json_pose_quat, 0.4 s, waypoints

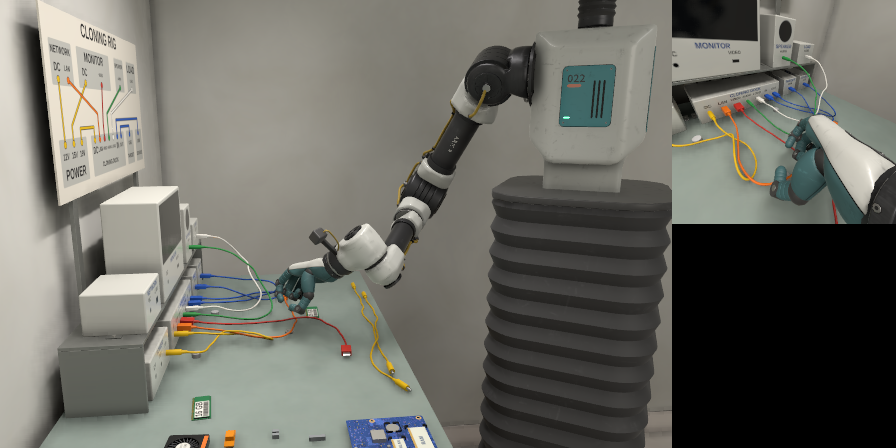R 265 -540 58, 41 -32 -85, -44 -89 13, 17, tips 17 24 107, 17 70 108, 6 43 74, -10 40 66, -21 39 59. Base. Camera 1168 56 470, -87 -45 -21, -46 89 0
{"arm": {"position": [0.265, -0.540, 0.058], "rotation": [0.120, 0.941, -0.201, 0.246], "gripper": 0.017, "thumb": [0.017, 0.024, 0.107], "index": [0.017, 0.070, 0.108], "middle": [0.006, 0.043, 0.074], "ring": [-0.010, 0.040, 0.066], "little": [-0.021, 0.039, 0.059]}, "base": [0.000, 0.000, 0.000]}

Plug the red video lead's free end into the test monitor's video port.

{"arm": {"position": [0.275, -0.462, 0.057], "rotation": [0.016, 0.963, 0.037, 0.266], "ring": [-0.010, 0.041, 0.066]}}
